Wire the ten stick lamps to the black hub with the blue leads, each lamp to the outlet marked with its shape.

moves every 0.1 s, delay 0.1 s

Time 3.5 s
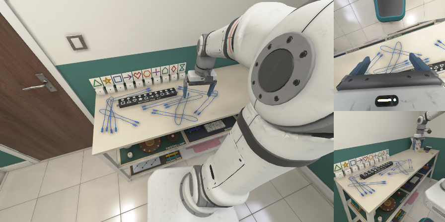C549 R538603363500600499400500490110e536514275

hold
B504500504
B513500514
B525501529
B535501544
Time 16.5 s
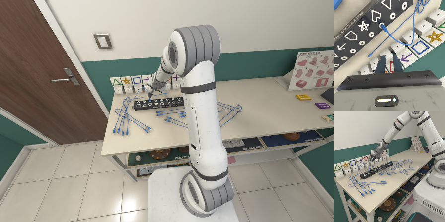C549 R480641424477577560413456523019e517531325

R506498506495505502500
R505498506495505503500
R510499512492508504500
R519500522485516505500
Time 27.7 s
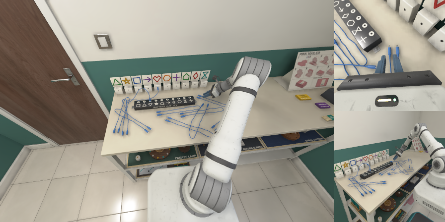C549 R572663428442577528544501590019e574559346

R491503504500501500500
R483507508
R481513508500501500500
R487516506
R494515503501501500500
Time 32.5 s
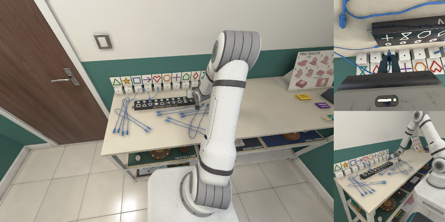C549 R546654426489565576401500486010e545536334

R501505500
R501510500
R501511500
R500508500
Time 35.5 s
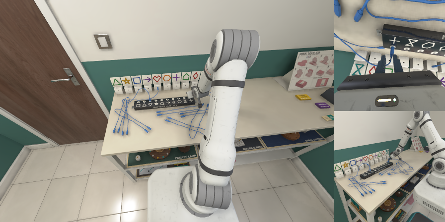C549 R548655426499575566408526469019e543535333

R506498513486483479500
R507498517484480480500
R510499521482478482500
R512500526481476486500
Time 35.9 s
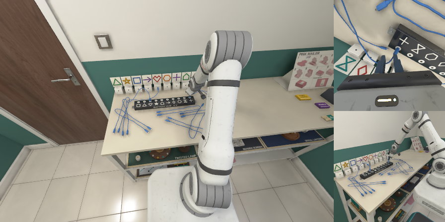C549 R550654430507587549430539440022e541538337

R514501529483474488500
R516502532484473492500
R517503533486472495500
R517502533489471499500
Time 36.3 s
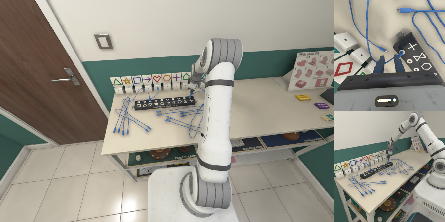C549 R551655436503598522463521410027e544548348

R502503504500500500500
R502503502503506499500
hold
hold
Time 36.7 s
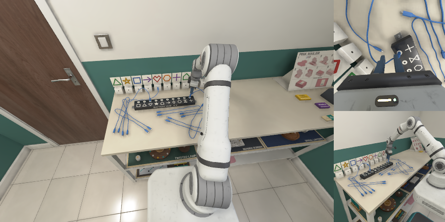C549 R550655434498599511472510404023e544550349

hold
R507501511505501498495
R507502511
R506501510
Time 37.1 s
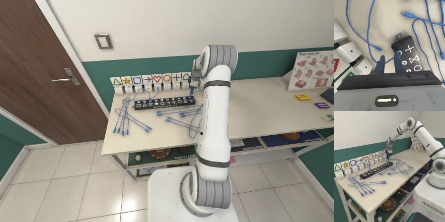C549 R550655434499599511473510404024e544549348

R506501509
R506501509
R506501508
R505501508
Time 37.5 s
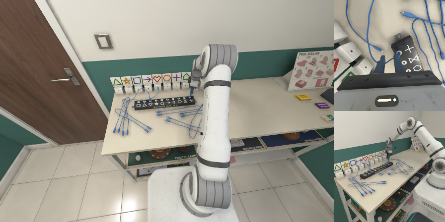C549 R550655434499599511473511404023e544549348

R505501507
R504501507
R504501506
R504500507
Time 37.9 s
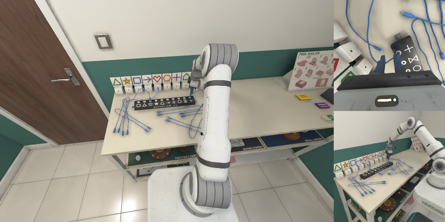C549 R549655433499599512473511404022e543548347

R505494507
R505486508503500499500
R505479509502493500500
R505474512501486502500
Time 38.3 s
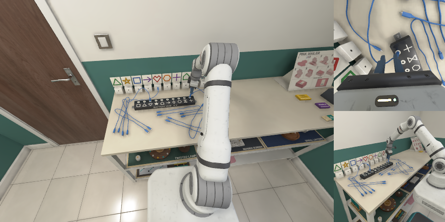C549 R549653432499599511474511404021e543547345

R505478509498478504500
R503489507497480504500
R502496504498489502500
hold
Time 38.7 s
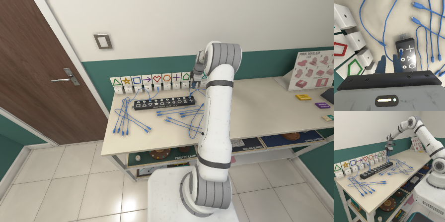C549 R551646436492599509499509400019e545549346

hold
R503498510499488500500
R506497520497476500500
R507500524496467501500
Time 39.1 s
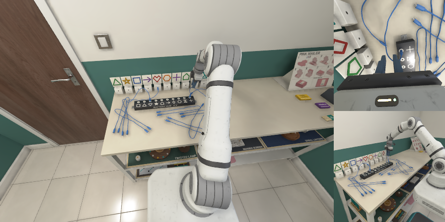C549 R551645439491599507510508401019e547553351

R505506520495465501500
R503513514496464501500
R502520510496466500500
R501527505497472500500
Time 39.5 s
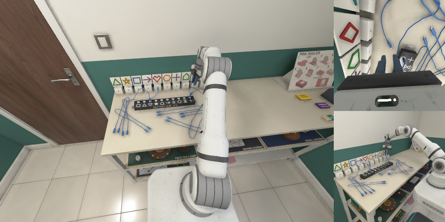C549 R553648446489599495555502416019e548569360

R499530500498479500500
R499531495499487500500
R499527494499493500500
R499517495
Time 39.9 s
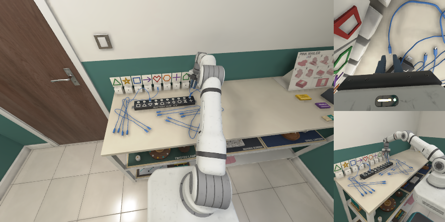C549 R553660446491599489575500434019e548576363

hold
R500500499
hold
hold
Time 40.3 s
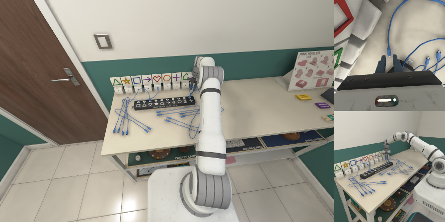C549 R553663445491599489575499434019e548576363

R500503501500501500500
R500508501500502500500
R500515500500502500500
R500518500500502500500
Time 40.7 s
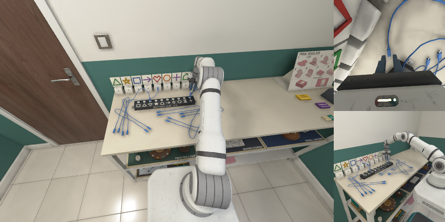C549 R553664445491599489575499433019e548577364

R500516500
R500513500
R500509500
R500507500
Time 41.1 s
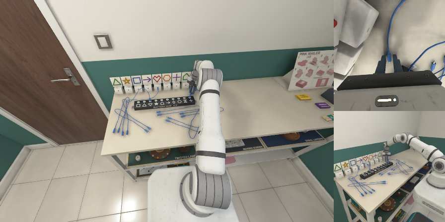C549 R553671445491599489573499432019e548580365

hold
R500502500
hold
R500502500500500500481
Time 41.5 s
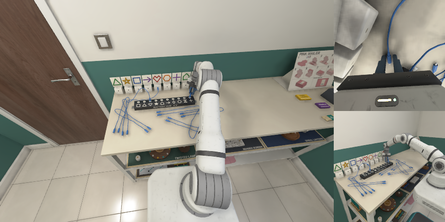C549 R553672445491599489573500432019e548581365

hold
hold
hold
hold
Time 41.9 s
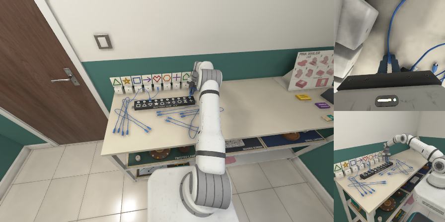C549 R553672445491599489573500432010e548581365

hold
R500490499500502500500
R499477499500506500500
R497467499500516500500
R494470499500526500500
R491476499500532500500
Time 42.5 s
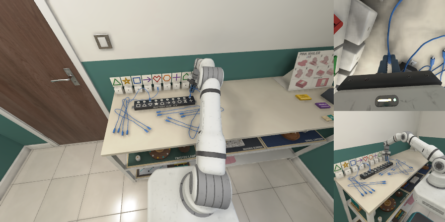C549 R552663445489599491563500422010e548574362

R489482498500533500500
R487487497500533500500
R485490497500532501500
R482493497500532501500
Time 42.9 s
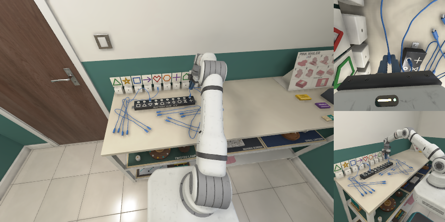C549 R548657444487599496527500404010e546568359

R481495496500533500500
R480497496500533500500
R480499496500533500500
R480501496500533500500
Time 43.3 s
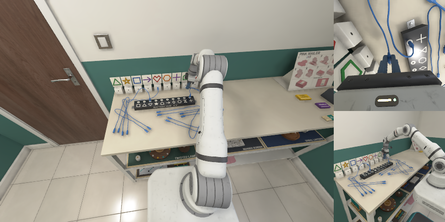C549 R540655443487599503477500403010e542559355

R480502496500533500500
R481503497500533500500
R482504497500533500500
R483507498500533500500
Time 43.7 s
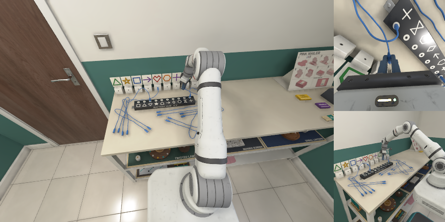C549 R532656442490599509436500423010e537556353

R484508499500533501500
R487510500500533501500
R489512503500533500500
R492514509500529500500
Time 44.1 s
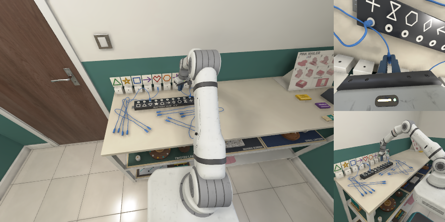C549 R527659441494599512411500455010e534555352

R494513515500524500500
R496508517500514500500
R497503515
R499500509
